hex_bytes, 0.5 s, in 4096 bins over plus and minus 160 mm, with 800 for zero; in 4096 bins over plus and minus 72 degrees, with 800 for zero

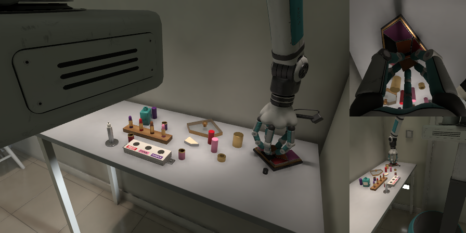R 300 405 572, 0 100 0, -97 0 -25, 33, tips 0 -24 146, 24 -8 146, 15 19 146, -14 20 146, -23 -7 146. Base. Camera 454, -1 46 89, 100 1 0

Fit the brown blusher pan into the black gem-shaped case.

8068438488587FE807E358008008008008008008008008008008008008118037F1800800800
